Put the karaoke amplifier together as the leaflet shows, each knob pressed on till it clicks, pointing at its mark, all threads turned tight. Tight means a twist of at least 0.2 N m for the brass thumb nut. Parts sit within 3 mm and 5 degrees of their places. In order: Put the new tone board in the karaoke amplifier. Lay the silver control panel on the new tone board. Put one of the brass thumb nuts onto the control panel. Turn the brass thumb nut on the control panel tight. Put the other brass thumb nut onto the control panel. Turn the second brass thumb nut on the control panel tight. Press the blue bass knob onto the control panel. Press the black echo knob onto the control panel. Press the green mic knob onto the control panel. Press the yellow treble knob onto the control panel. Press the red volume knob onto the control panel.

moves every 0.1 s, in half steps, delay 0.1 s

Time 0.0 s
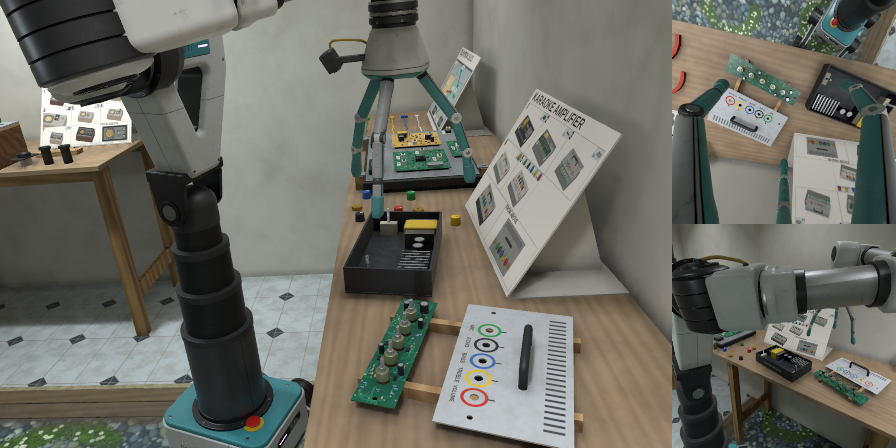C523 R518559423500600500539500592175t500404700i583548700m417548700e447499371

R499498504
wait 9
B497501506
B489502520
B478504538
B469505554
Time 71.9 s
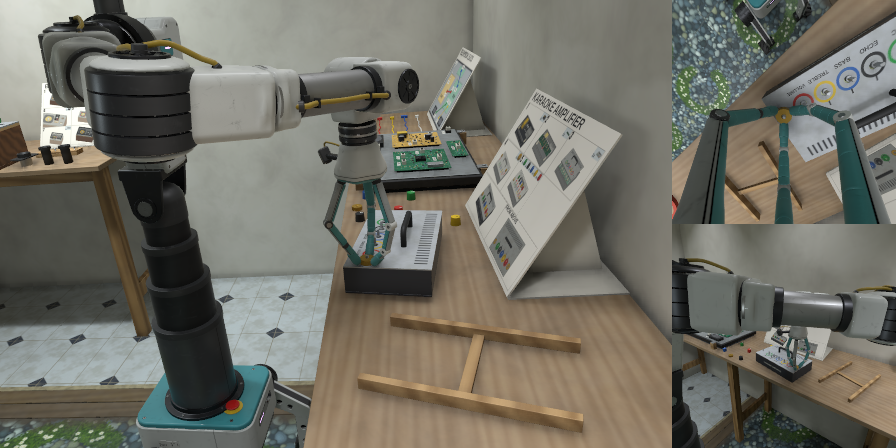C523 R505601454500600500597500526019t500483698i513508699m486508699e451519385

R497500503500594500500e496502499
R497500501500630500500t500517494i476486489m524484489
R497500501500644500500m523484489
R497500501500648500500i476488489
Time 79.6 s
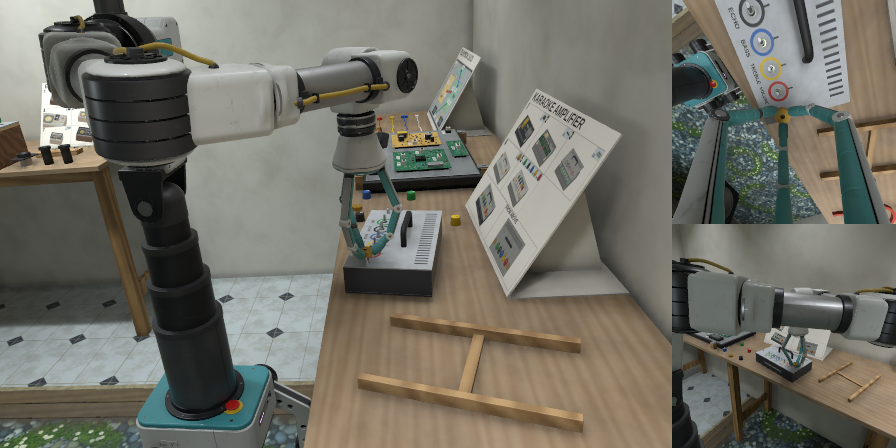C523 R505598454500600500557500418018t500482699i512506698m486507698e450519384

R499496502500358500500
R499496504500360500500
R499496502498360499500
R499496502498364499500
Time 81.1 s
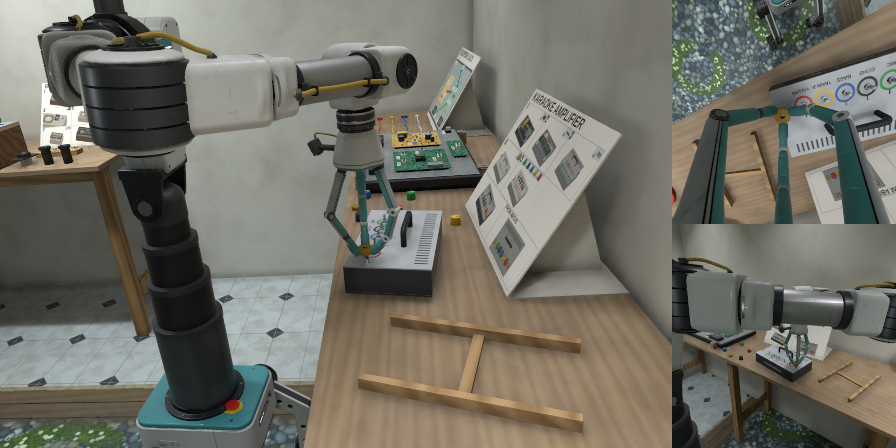C523 R505596454500600500588500548018t500482699i512506698m486507698e450517384

R502518507
R500518504
R499516502
R497512501t499516495i482489492m524485489
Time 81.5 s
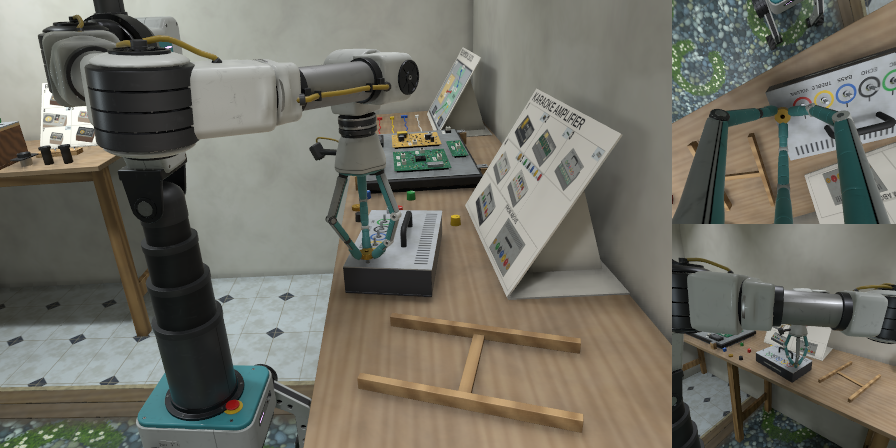C523 R505599455500600500588500548018t500482699i512506698m486507698e451518385

hold
R497502503500508500500
R499498502500548500500
R499498502500596500500
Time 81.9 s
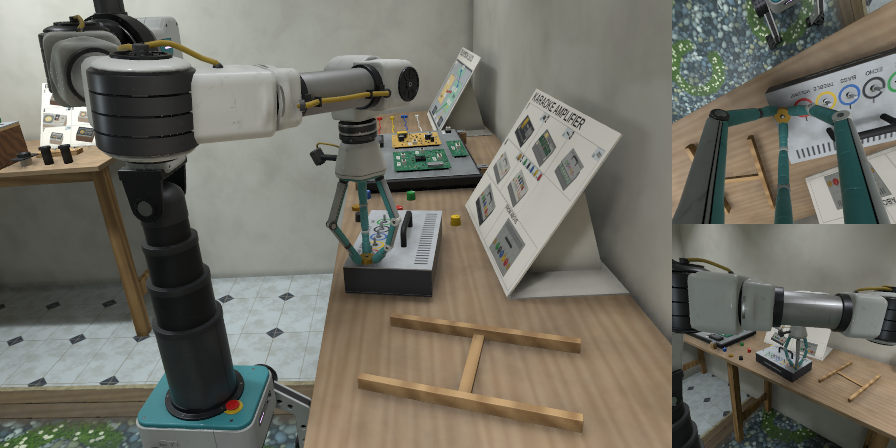C523 R505601455500600500588500548018t500482699i512506698m486507698e451519385

R500498500500634500500e496504499
R500498500500650500500
R500498500500654500500
R498498499500654500500
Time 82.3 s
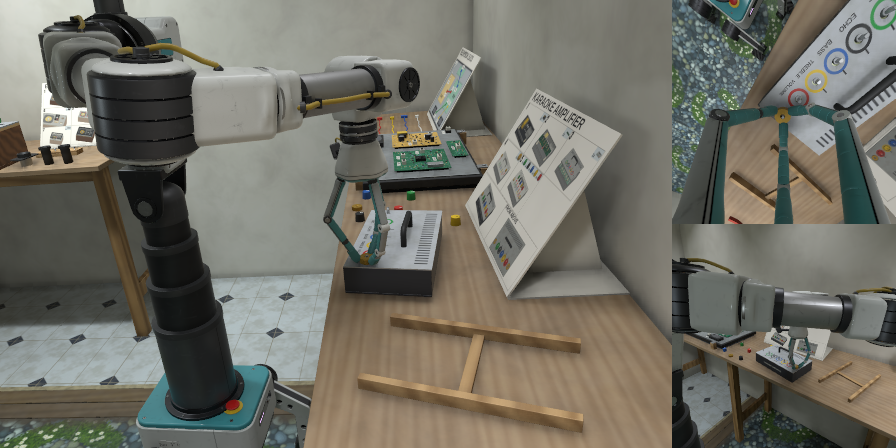C523 R505601455500600500599500487018t500482699i513506698m487507698e451519385

R498498499500654500500e491506495
R496498499500654500500
R496496499500654500500
R496498500500654500500
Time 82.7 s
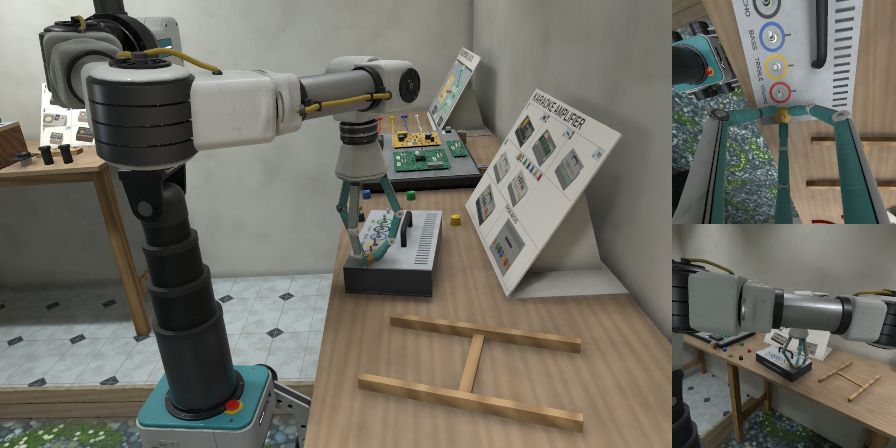C523 R505601454500600500553500415018t500482699i513506698m487507698e451521385

R496498500498656499500t499516495i482490493e496502499
R497498503498656499500
R497496503498656499500
R497498503500654500500
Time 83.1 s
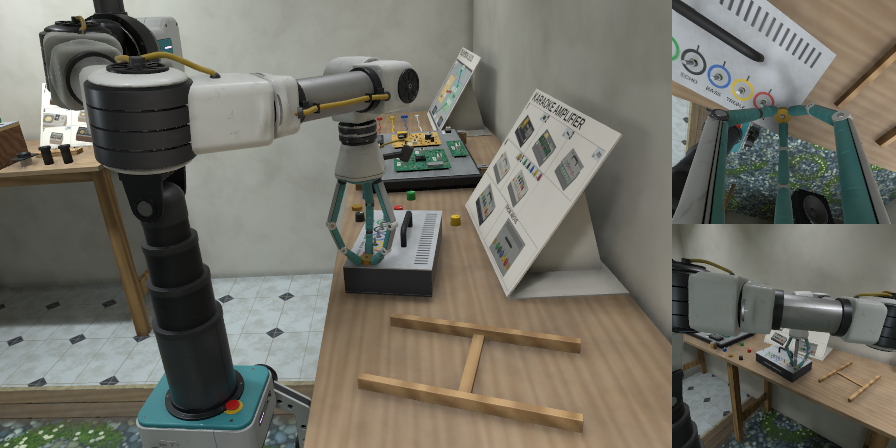C523 R505601454500600500468500405018t500482699i513506698m487507698e450521385

R495498502500654500500
R495498502500654500500t499516495i483491493m522485490e494506498
R496498505500654500500
R496496505498654499500
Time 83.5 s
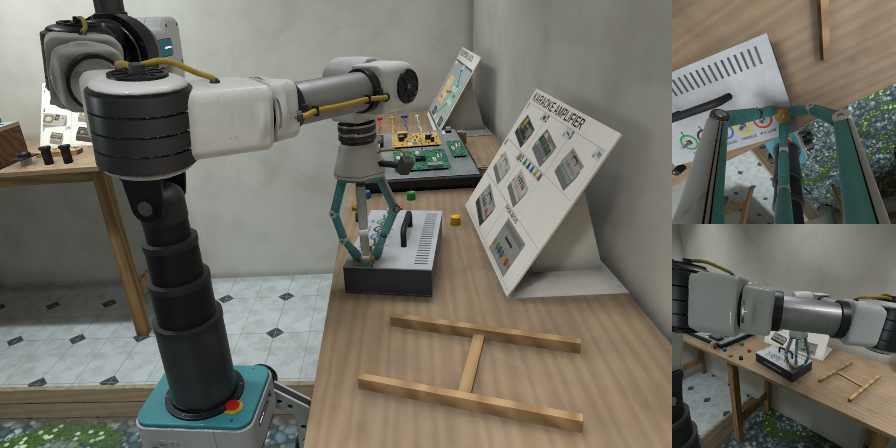C523 R504601454500600500407500464018t500482699i513506698m487507698e450523385

R498498506498654499500t499515495m522485489
R498498506498656499500t499515495e498508499
R499498504500656500500t499515495
R499496504500656500500t499516495i482490493m523484489
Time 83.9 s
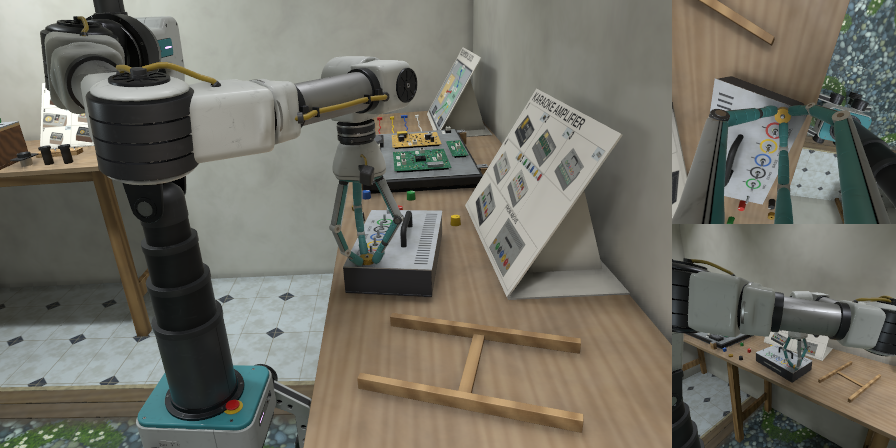C523 R504601455500600500413500549018t500482699i513506698m487507698e450524385

R499498504500654500500t499517494m524484488e496506499
R500498504500654500500t499517495m523484489
R500498504500654500500t499517494m522485489
R501498503500646500500t499516494
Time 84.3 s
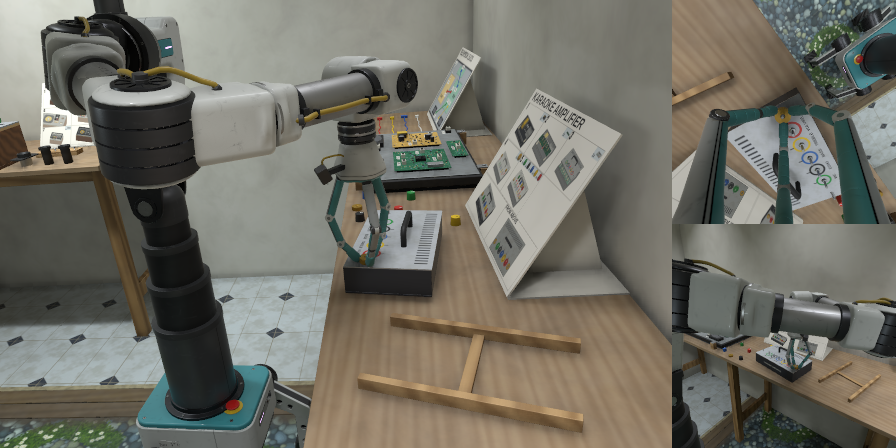C523 R504601455500600500483500599018t500483699i513506698m487507698e450525385

R499498502500606500500t499516495
R499498502500558500500t499516495m523484489
Rt499518494i480489491m525483487
Rt499518494
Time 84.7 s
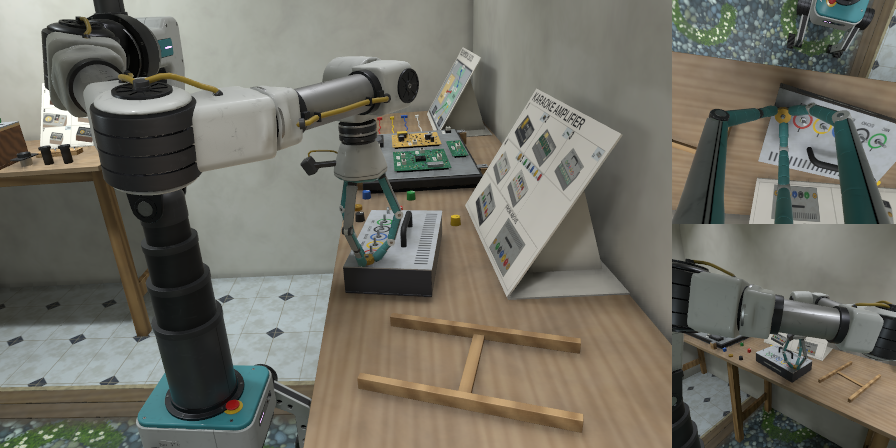C523 R505601455500600500547500588018t500483698i513506698m487507698e450527385

Rt499518494m524483488
Rt499518494i479489491
R497486501t499518494m525482487
R499466502
R505444493498496499500t499518494m524483488e500472496
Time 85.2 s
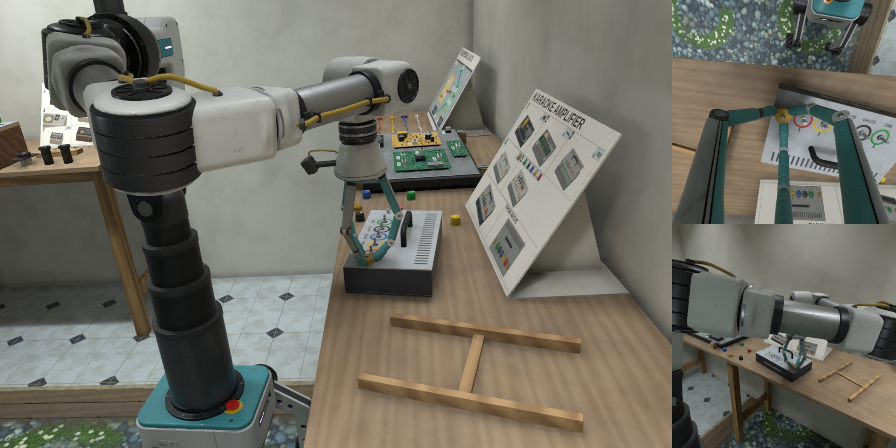C523 R505601455500600500549500587018t500483698i513506698m487507698e450527385

R515432482497488501500
R531442465493478502500
R544462451492470505500
R552484441487464506500
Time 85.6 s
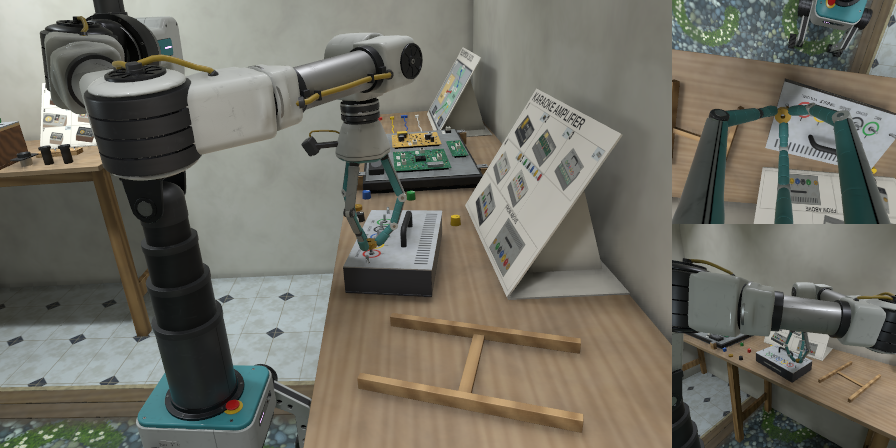C523 R507592452500600499545501590018t500483698i513506698m487507698e450522385

R558498436483460504500
R558504436480456503500
R558506436477452504500
R556506436473450503500
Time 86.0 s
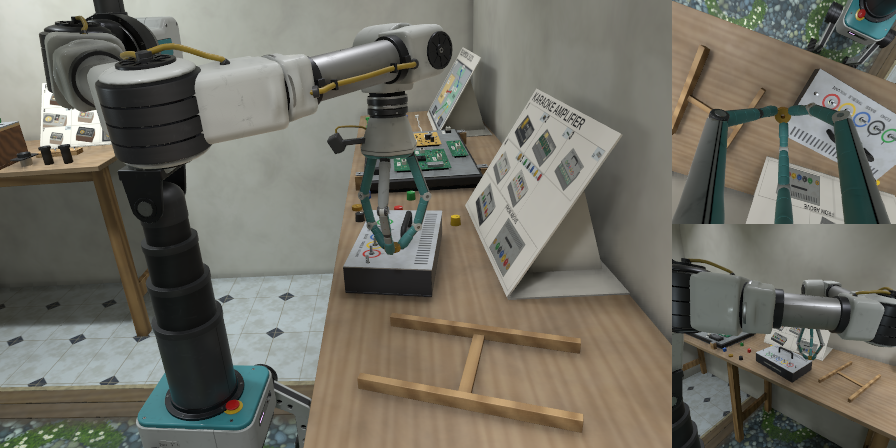C523 R516591441498600491524509597018t500483698i513506698m487507698e454520387

R556508438471448502500
R553508439468446499500
R551508438467444496500
R551508438465442491500
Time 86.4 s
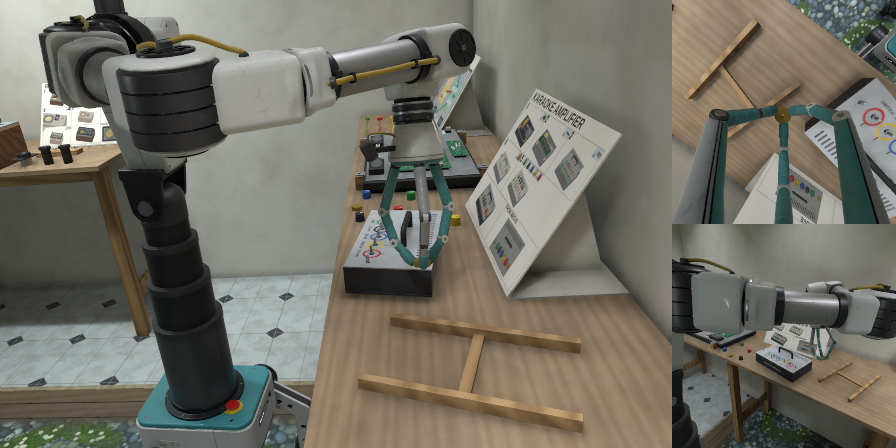C523 R526592429501597476495524597018t500483698i513506698m487507698e458518389

R549508437464442488500
R550508436464442487500e480484484
R547510437463442484500e472490479
R548510435465442480500t499518494i479490491m524482488e459494472
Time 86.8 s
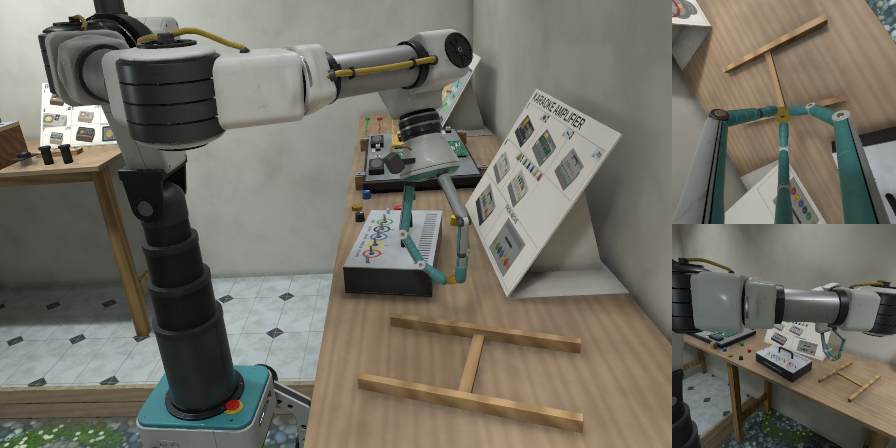C523 R536594417516590460466543584018t500483698i513506698m487507698e457517389

R546510434468442477500
R547510432471446476500
R547512432471448474500t499518494m523482488
R548514430475450471500
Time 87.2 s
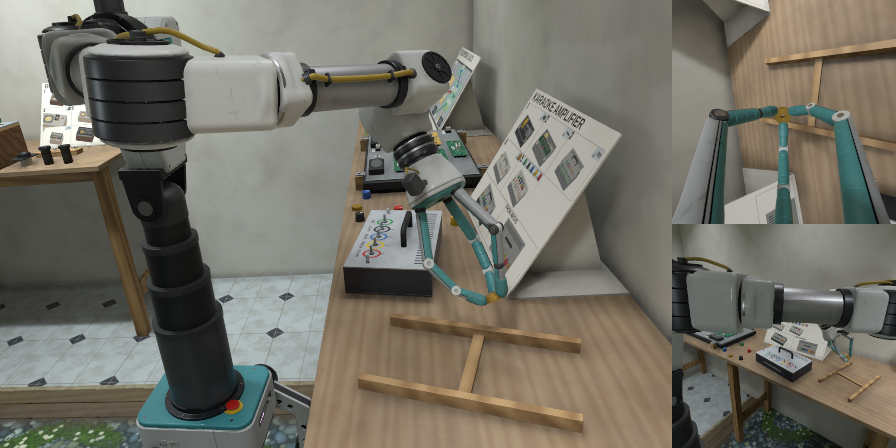C523 R546595406540579453448562559018t500483698i513507698m487507698e450516384

R548514430479452471500
R543522431481456471500
R540536438485460473500
R530544454487468478500t499519494i479489491m524483488
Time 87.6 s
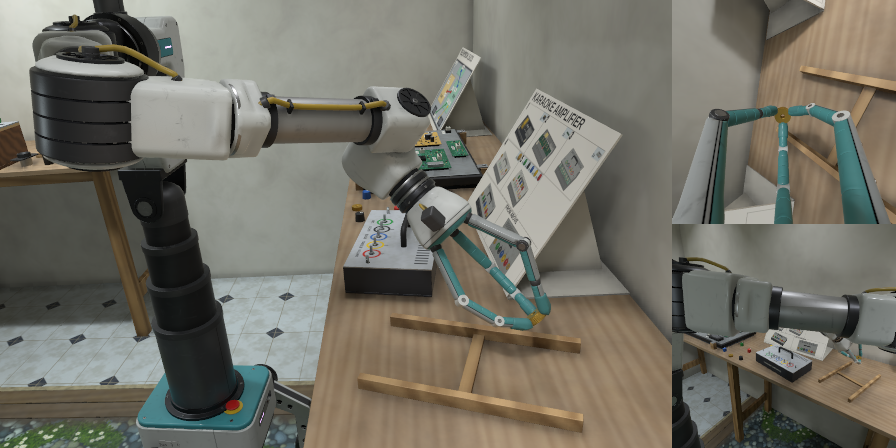C523 R556597394564564458446577535018t500483698i512507698m486506698e439518378

R517538472493478485500
R506526489497488492500
R501518498498492495500t499518494e496506499
R500516500498494495500e500504500
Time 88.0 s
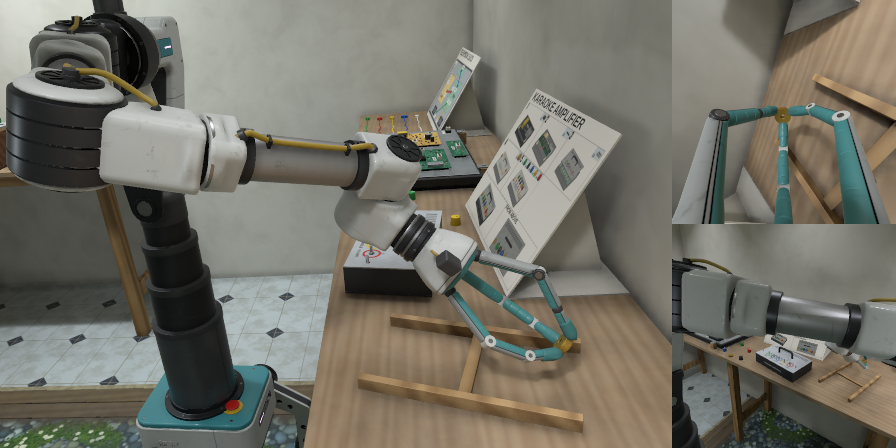C523 R561603388576555465450583523018t500483698i512507698m486506698e434522377

R500516500
R502518507500494496500t499519494i480488491e491530501
R504518512500494496500t499519494e474564501
R500518504t499519494e455590500
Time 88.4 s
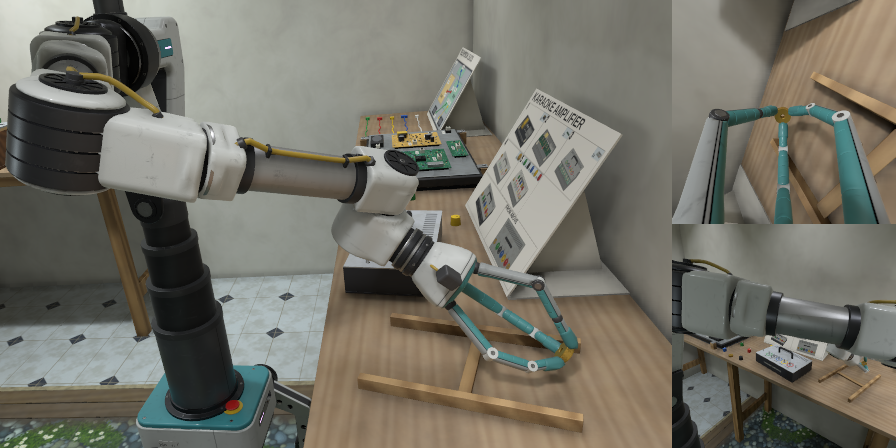C523 R561606388578553467451585521018t500483698i512507698m486506698e434523377

R501514503497496497500t499518494e450604507
R503512503t499518494i480489491m524484488e449612515
R499514497t499518494e446618524
R496516494t499519494m525483488e447620531
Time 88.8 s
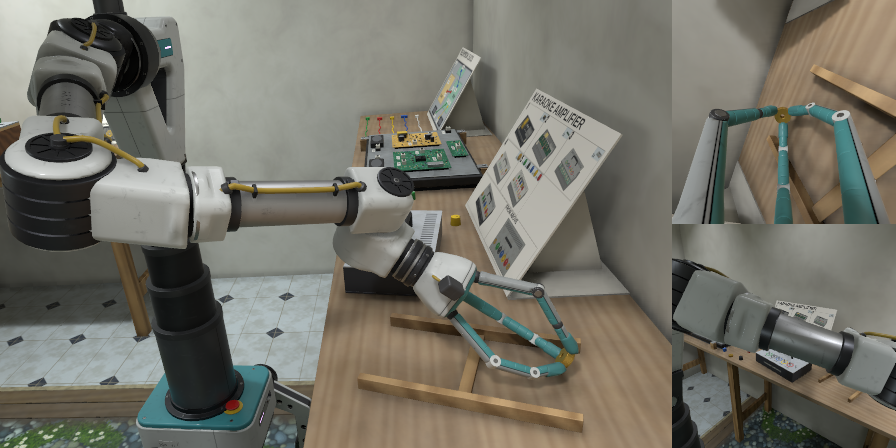C523 R562610390580552469451585519018t500482698i513506698m487506698e428538378

R492516488501502498500t499519494e447618540
R493514491t499519494e458606544
R494512493t499518494m524483488e467590543
R495508496t499518494e477570538
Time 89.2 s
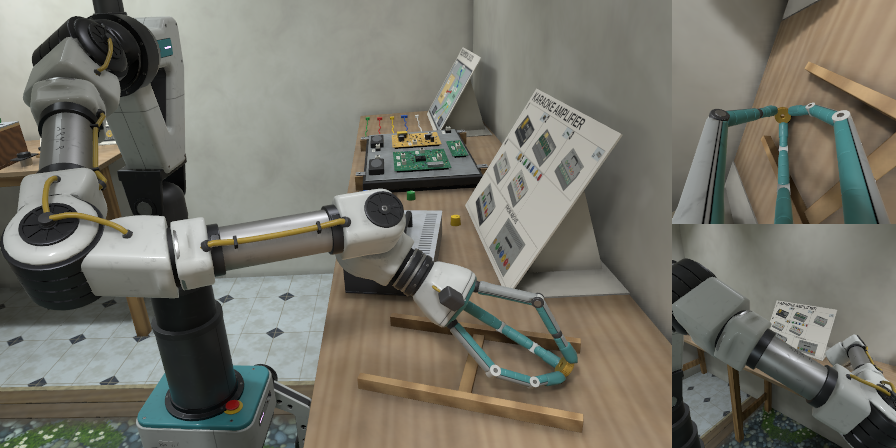C523 R562613389579552469451585519018t500483698i513506698m487507698e420558384

R498504499t499518494e484554532
Rt499518494e492536522
R499498502t499519494m525483488
Rt499519494
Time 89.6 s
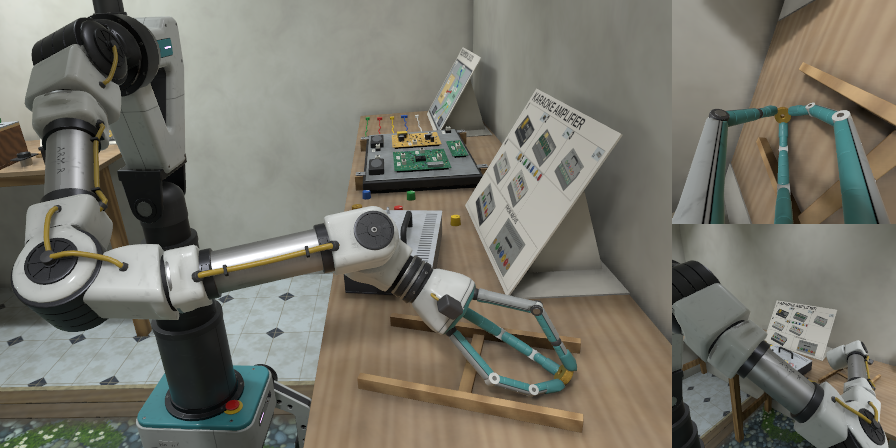C523 R561615387580552469452585519018t500482698i513506698m487507698e416568389

Rt499519494m524483489
Rt499518494m523483489
Rt499518494
Rt499518494
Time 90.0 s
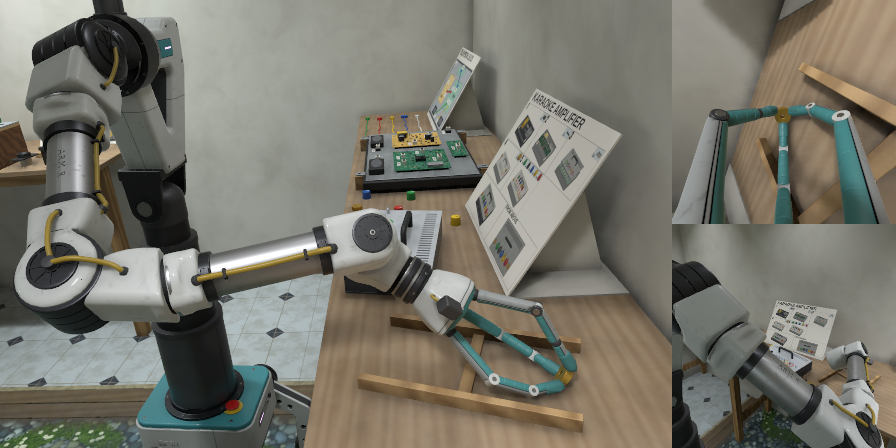C523 R561615387580552469452586519018t500483698i513506698m487507698e416569390

Rt499518494m525483488
Rt500501500i506503500m494503500
Rt500501500i509505500m491505500
Rt500501500i511507500m488507500
Ri507504500m489506500
